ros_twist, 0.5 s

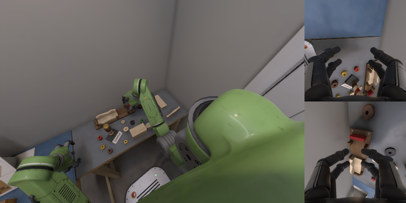R 555 -167 111, 45 24 -86, -89 4 -46, 29, tips 18 -22 146, 18 22 147, -18 23 146, -18 -22 147. L 445 217 95, 49 2 -87, 87 -9 48, 73, tips 18 45 147, 18 -44 147, -18 -44 147, -18 44 147. Base. Camera 94 -45 675, 52 -38 -77, -59 -81 0

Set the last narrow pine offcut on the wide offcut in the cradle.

right_twist: {linear: {x: -0.107, y: -0.209, z: -0.016}, angular: {x: -0.17, y: 0.14, z: 0.01}}
right_gripper: {position: 0.028}
right_thumb: {thumb_x: 0.000, thumb_y: 0.000, thumb_z: 0.000}
right_index: {index_x: 0.000, index_y: 0.000, index_z: 0.000}
right_middle: {middle_x: 0.000, middle_y: 0.000, middle_z: 0.000}
right_ring: {ring_x: 0.000, ring_y: 0.000, ring_z: 0.000}
left_twist: {linear: {x: 0.000, y: 0.000, z: 0.000}, angular: {x: 0.00, y: 0.00, z: 0.00}}
left_gripper: {position: 0.073}
left_thumb: {thumb_x: 0.000, thumb_y: 0.000, thumb_z: 0.000}
left_index: {index_x: 0.000, index_y: 0.000, index_z: 0.000}
left_middle: {middle_x: 0.000, middle_y: 0.000, middle_z: 0.000}
left_ring: {ring_x: 0.000, ring_y: 0.000, ring_z: 0.000}
cmd_vel: {linear: {x: 0.000, y: 0.000}, angular: {z: 0.000}}
